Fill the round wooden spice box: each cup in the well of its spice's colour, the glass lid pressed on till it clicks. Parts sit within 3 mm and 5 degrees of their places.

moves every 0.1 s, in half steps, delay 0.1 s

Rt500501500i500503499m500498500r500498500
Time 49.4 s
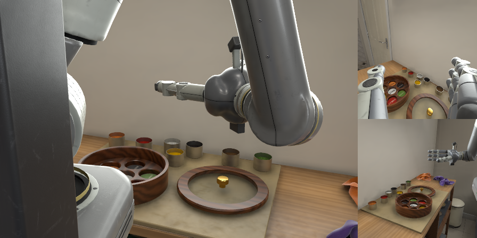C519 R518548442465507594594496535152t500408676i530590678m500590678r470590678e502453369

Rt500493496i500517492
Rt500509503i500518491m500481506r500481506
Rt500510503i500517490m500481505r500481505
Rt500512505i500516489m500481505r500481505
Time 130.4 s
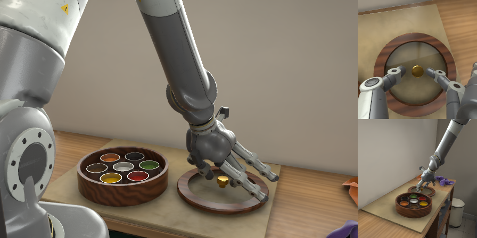C519 R532612463531588535581495441045t500460676i530624657m500529678r470624657e476469395

Rt500504501m500504502
Rt500504500i500502499
Rt500505500
Rt500505500
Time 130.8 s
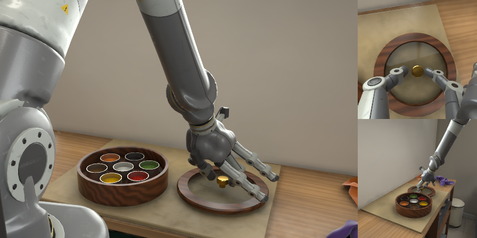C519 R532612463531588535581495441037t500467676i530626656m500527678r470624658e476469395

Rt500505500
Rt500505500
Rt500505500
Rt500505500
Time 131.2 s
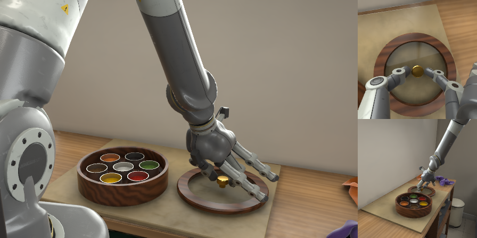C519 R532612463531588535581495441032t500472676i530625657m500528678r470624658e476469395

Rt500505500
Rt500505500
Rt500505498i500498502m500490497r500499501
Rt500512495i500495504m500479493r500496503
Rt500519492i500492507m500469487r500493506
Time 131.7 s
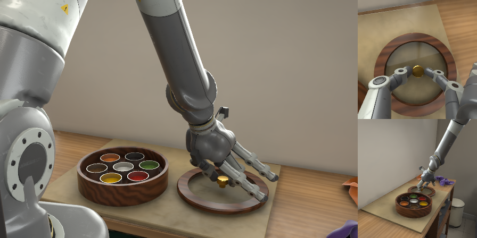C519 R532612463531588535581495442027t500476676i530625657m500527678r470624658e476469395

Rt500521491i500492507m500469486r500492507
Rt500522491i500492506m500468486r500492506
Ri500492506r500492506
Ri500492505r500493505
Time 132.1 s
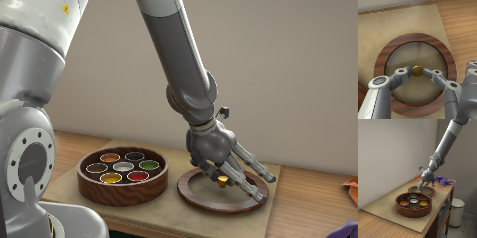C519 R532612463531588535581495442022t500478675i530616664m500523677r470616665e476469395

Ri500492505
Ri500493505
Ri500492505r500501499
hold
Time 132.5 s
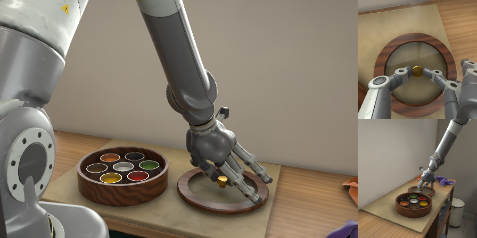C519 R532612463531588535581495442022t500478675i530607671m500523677r470606671e476469395

Ri500500499
Ri500501499
Ri500499500
Ri500495502
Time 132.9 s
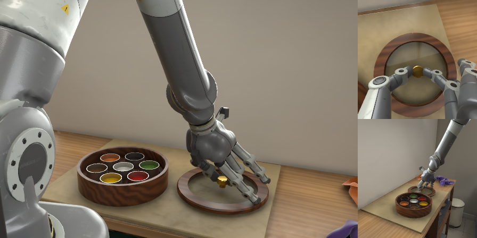C519 R532612463531588535581495442022t500478675i530603673m500523677r470603673e476469395

hold
Ri500504498r500505497
Ri500513492
Ri500513492r500505497
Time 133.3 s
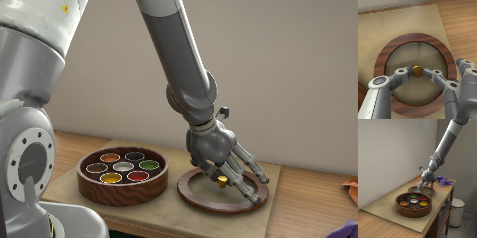C519 R532612463531588535581495442022t500478675i530601673m500523677r470604673e476469395

Ri500513492r500505497
Ri500512491r500505496
Ri500512491r500505496
Ri500509492r500505496
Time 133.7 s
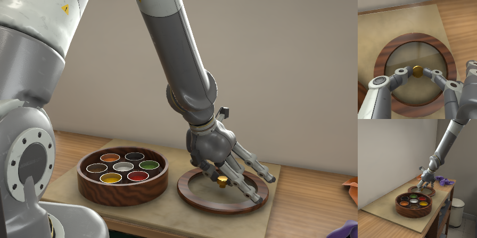C519 R532612463531588535581495442022t500478675i530617663m500523677r470608670e476469395

Ri500507494r500505496
hold
hold
R499484498
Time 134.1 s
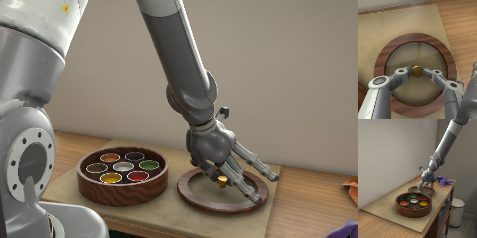C519 R532612463531588535581495442022t500478675i530625656m500523677r470607671e476469395

R499464498
R497440499
R493424500
R478420502500494500500
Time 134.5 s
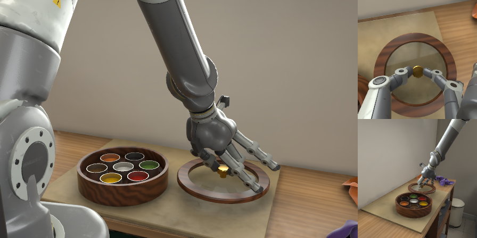C519 R532603463531588535581495441022t500478675i530626656m500523677r470607671e473465392

R458424505500488500500
R439440505500486500500
R426458506500484500500
R417474507500484500500
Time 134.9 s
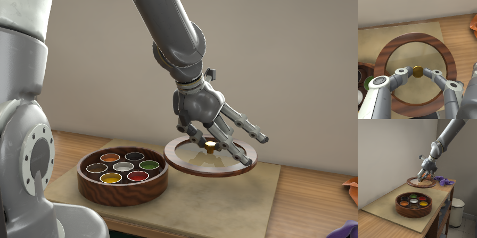C519 R521588463528588538586495449022t500478675i530626656m500523677r470607671e464457382

R413486508500482500500
R411498509498482501500
R411504509498482501500
R413508508500482500500
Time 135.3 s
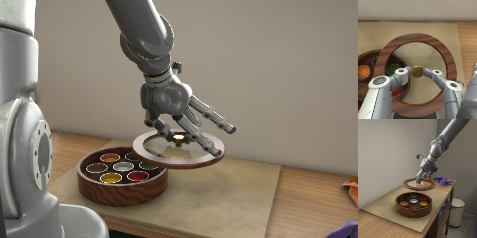C519 R502586465522588541592495461022t500478675i530626656m500523677r470607671e457453376

R414512507500482500500
R414518507500482500500
R417520507501484502500
R426518506501486502500
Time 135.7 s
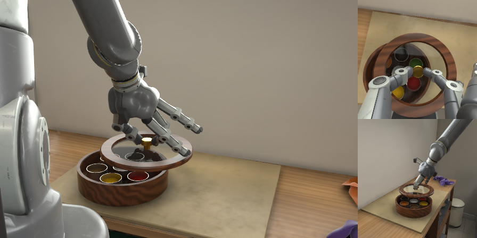C519 R482590467517588544596494474022t500478675i530626656m500523677r470607671e451453376

R441514504500490500500
R459510502500494500500
R475506502
R488502500501498502500
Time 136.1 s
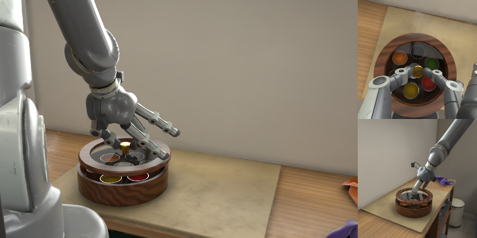C519 R471593468514588545598495480022t500478675i530626656m500523677r470607671e446455377

hold
hold
R500502500
R500508500
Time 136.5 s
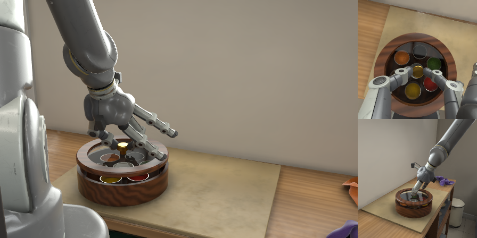C519 R470594468513588546598495481022t500478675i530626656m500523677r470607671e446455378

R501512502
R501514502
R500512500
R499510498
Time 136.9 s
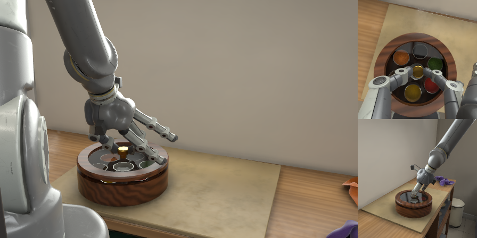C519 R470597469513588546598495481022t500478675i530626656m500523677r470607671e447456380

R499508498
R500508500
R500510500
R500512500
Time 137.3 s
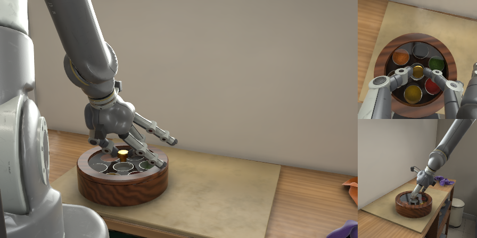C519 R470599469513588546598495481022t500478675i530626656m500523677r470607671e447457382

R500516500
R500520500
R499522498
R500522500
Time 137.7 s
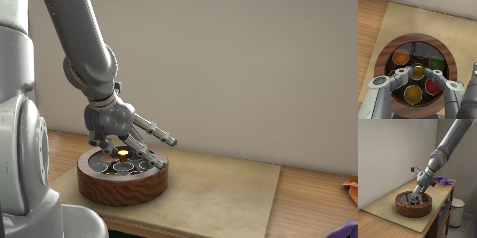C519 R470599469513587547598495481021t500478675i530626656m500523677r470607671e448457383

R500524500496500500500
R500522500
R500516500
R502510499
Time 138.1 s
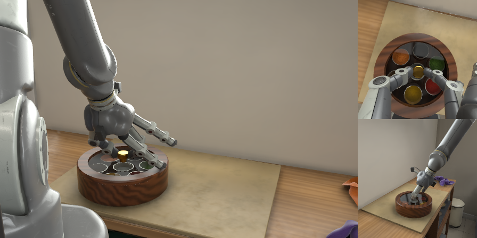C519 R469599469513588546598495481021t500479675i530626656m500523677r470607671e447458383

R502504499
R500502500
R500502500
hold
hold
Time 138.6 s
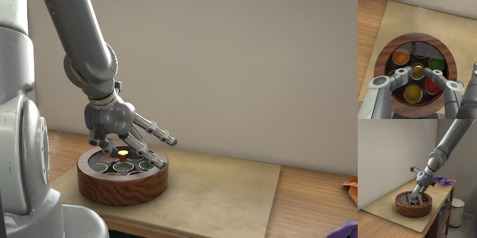C519 R470599469513588545598495481022t500478675i530626656m500523677r470607671e447457382

Rt500487500m500507500r500505496
Rt500488499m500506499
R500502500
R500502500t500487499m500506499r500505496
Rt500489500m500510500
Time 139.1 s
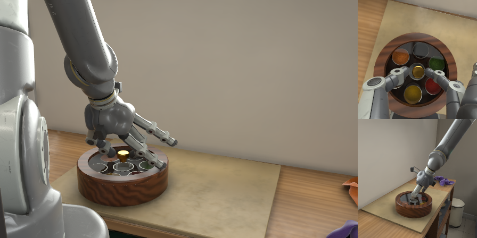C519 R470599469513588545598495481037t500468674i530626656m500528676r470607671e447457382

Rt500493501m500510501
Rt500497501
Rr500505496
hold
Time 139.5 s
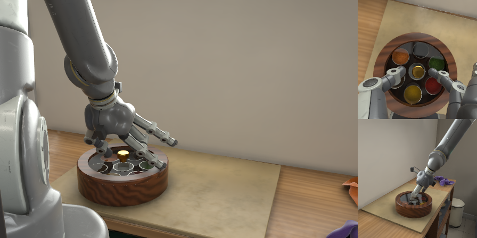C519 R470600469513588545598495481055t500460675i530626656m500538677r470606671e447457383

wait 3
R500502500
hold
hold
R498488501
R500472500
R500452496
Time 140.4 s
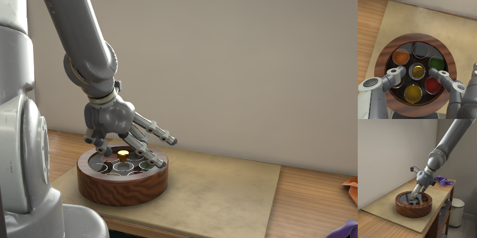C519 R469598469513588545598495481055t500460675i530626656m500538677r470606672e447457382

R497438488t500500501m500500501r500505496
R494426475
R493420462e501464412
R493424455r500505497e518466408
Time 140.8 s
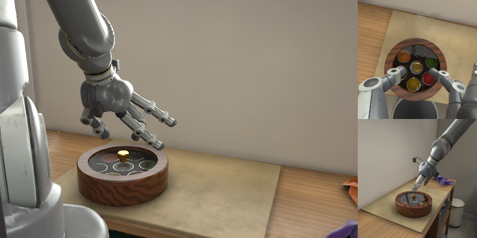C519 R468583465513588545598495481056t500460676i530626656m500539678r470605672e444451370

R495434454e526472413
R492450458
R492462465r500505496
R496476474r500505496
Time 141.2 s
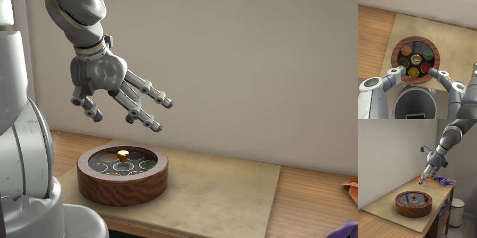C519 R467570455513588546598495481056t500460676i530626656m500539678r470609669e450445350

R498490482r500505496
R497496492r500505496
R499498498
hold
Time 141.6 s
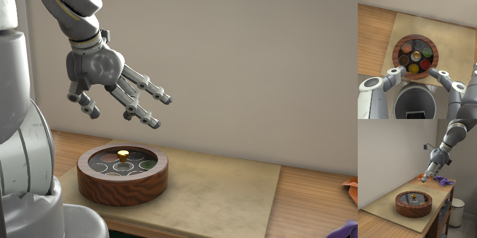C519 R466567452513588545598495481056t500460676i530626656m500539678r470609670e455444344

hold
Rr500505496
hold
hold
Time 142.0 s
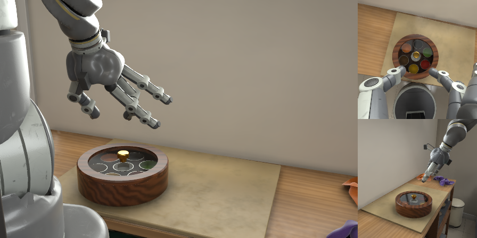C519 R466567452513588545598495481056t500460676i530626656m500539678r470608670e455444344

Rr500505496
hold
hold
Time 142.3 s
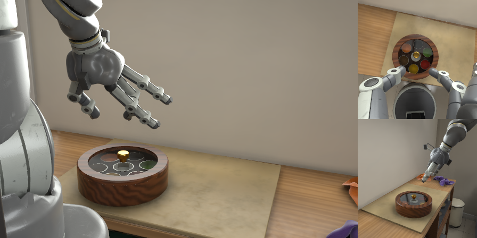C519 R466567452513588545598495481056t500460676i530626656m500539678r470607671e455444344

Rr500505496
hold
hold
Rr500505496
hold
hold
Rr500505496
hold
hold
Rr500505497
hold
hold
Rr500505496
Rr500505496
Rr500505496
Rr500505496
hold
hold
hold
Rr500505496
hold
hold
Rr500505496
hold
hold
Rr500505496
hold
hold
Rr500505496
hold
hold
Rr500505496
hold
hold
Rr500505497
hold
hold
Rr500505496
Rr500505496
Rr500505496
Rr500505496
hold
hold
hold
Rr500505496
hold
hold
Rr500505496
hold
hold
Rr500505496
hold
hold
Rr500505496
hold
hold
Rr500505496
hold
hold
Rr500505497
hold
hold
Rr500505496
Rr500505496
Rr500505496
Rr500505496
hold
hold
hold
Rr500505496
hold
hold
Rr500505496
hold
hold
Rr500505496
hold
hold
Rr500505496
hold
hold
Rr500505496
hold
hold
Rr500505497
hold
hold
Rr500505496
Rr500505496
Rr500505496
Rr500505496
hold
hold
hold
Rr500505496
hold
hold
Rr500505496
hold
hold
Rr500505496
hold
hold
Rr500505496
hold
hold
Rr500505496
hold
hold
Rr500505497
hold
hold
Rr500505496
Rr500505496
Rr500505496
Rr500505496
hold
hold
hold
Rr500505496
hold
hold
Rr500505496
hold
hold
Rr500505496
hold
hold
Rr500505496
hold
hold
Rr500505496
hold
hold
Rr500505497
hold
hold
Rr500505496
Rr500505496
Rr500505496
Rr500505496
done
